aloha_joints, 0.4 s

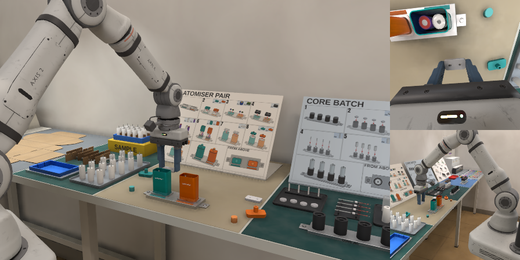R joints -10 34 98 0 47 -7, 607 98 865, 1 0 -100, -29 96 0, 45. Torso joints 429. Base. Camera -61 -696 1208, 68 70 -21, 72 -70 0
[-0.179, 0.592, 1.718, -0.004, 0.825, -0.116, 0.41, 0.429, 0.000, 0.000, 0.000]

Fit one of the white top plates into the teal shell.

[-0.121, 0.376, 1.893, -0.006, 0.857, -0.174, 0.39, 0.429, 0.000, 0.000, 0.000]
